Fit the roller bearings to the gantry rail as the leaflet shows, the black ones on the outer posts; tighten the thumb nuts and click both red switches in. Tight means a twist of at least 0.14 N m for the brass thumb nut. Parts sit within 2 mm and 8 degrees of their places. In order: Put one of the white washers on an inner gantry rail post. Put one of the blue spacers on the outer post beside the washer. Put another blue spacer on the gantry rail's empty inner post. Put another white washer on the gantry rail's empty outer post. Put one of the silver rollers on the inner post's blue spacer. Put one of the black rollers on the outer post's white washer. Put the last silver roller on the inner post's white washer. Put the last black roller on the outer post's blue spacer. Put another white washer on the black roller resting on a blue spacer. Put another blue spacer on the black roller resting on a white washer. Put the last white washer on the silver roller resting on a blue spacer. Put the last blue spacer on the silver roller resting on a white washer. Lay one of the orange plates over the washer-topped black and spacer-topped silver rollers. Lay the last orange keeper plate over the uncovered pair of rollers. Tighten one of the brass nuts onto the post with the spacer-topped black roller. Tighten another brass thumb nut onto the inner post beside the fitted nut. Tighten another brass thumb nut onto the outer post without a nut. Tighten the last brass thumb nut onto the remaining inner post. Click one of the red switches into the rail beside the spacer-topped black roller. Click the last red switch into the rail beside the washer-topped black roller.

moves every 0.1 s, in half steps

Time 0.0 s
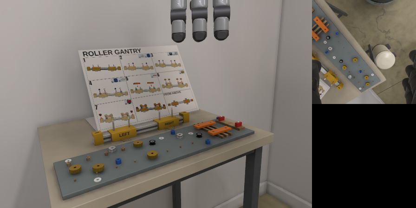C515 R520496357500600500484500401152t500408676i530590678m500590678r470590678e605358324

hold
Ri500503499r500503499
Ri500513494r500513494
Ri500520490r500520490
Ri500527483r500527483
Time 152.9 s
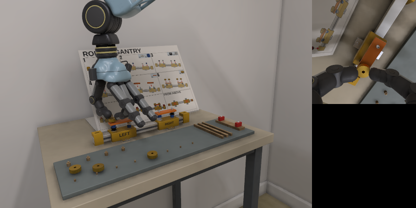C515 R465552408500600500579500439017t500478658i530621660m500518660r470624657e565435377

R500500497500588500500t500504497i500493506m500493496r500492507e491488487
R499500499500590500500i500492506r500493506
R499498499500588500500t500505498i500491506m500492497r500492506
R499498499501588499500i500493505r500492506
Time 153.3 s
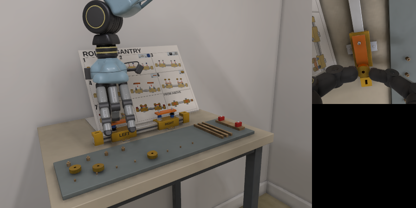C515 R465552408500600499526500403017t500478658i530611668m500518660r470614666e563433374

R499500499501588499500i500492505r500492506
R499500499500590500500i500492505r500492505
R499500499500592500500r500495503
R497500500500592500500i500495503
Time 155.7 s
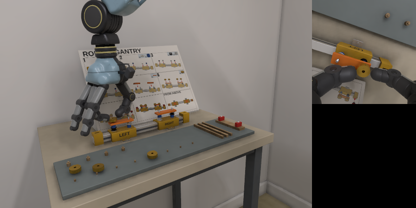C515 R465552407500600500431500428022t500476658i530606671m500521660r470605671e557429366

R500500500500410500500i500515489r500516489
R500500500500410500500i500510492r500512490
R501498501500410500500i500505496r500509493
R501498501500410500500r500505496
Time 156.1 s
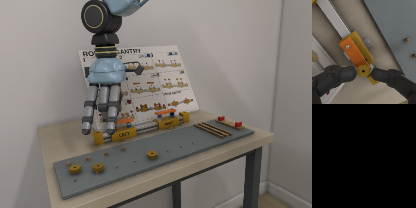C515 R465551408500600500500500400023t500475658i530622660m500522660r470623658e560431370

R501500501500408500500i500504496
R501502501500408500500r500500499
R501500501499410501500r500501499
R501498501499410501500r500503497
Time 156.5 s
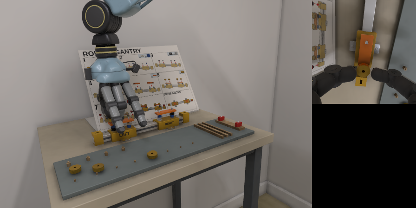C515 R465551408500600500556500417023t500475659i530624657m500522660r470621660e563433375

R500498503500412500500r500503497
R499502501500412500500r500504496e511522520
R500502500500436500500
R500500500500470500500r500503497
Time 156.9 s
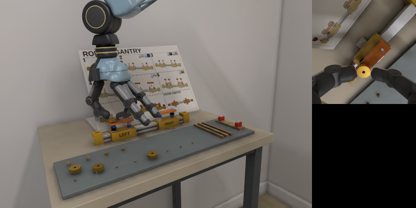C515 R465551408500600500594500465023t500475659i530624657m500522660r470621660e566437379

hold
hold
Rt500501500m500499500r500504496
R503500500500504500500t500504500m500496500
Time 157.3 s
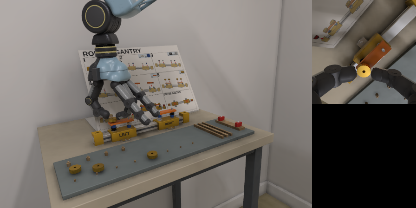C515 R465551408500600500594500465022t500476658i530624657m500521660r470620661e566437379

R501500499500506500500t500505500m500495500
R500500500500508500500t500505500m500495500
R500500500500514500500t500499499m500495499
R500500500500524500500t500502498i500499501m500494497r500504496
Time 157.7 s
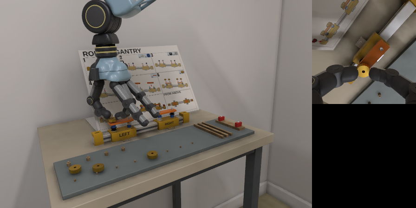C515 R465551408500600500590500457017t500478659i530624657m500518661r470620661e565436378

R500500500500538500500t500510494i500494505m500484491r500501499
R499500499500560500500t500516490i500493506m500475484r500498502
R499500499500580500500t500518489i500492506m500472481r500495504
R497500497500588500500t500519489i500492506m500471481r500494504
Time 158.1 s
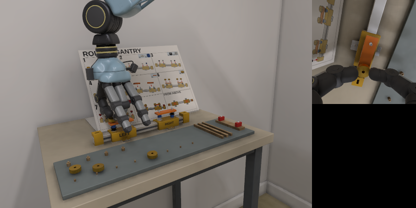C515 R465551408500600499561500421016t500478658i530616663m500518661r470615665e564434376

R497500497500590500500i500492506r500494505
R497500497501590499500i500492505r500494504
R497500497501590499500i500492505r500492505e488490481
R497500497500590500500i500492505
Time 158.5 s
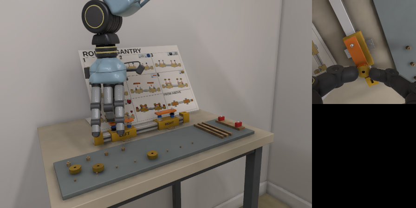C515 R465551408500600500499500400016t500479659i530607670m500518661r470606671e561431372

R496500498500590500500i500492505r500495503
R496500498500592500500i500492504r500496502
R496500498500594500500
R497500500500594500500i500495502r500497501
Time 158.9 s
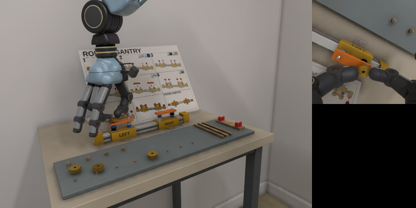C515 R465551407500600500436500423016t500479659i530598675m500518661r470601674e558429367

R497500500500592500500i500496502r500497501
R496502501500592500500m500470480r500496502
R496502501500594500500r500496502
R496502501501594499500
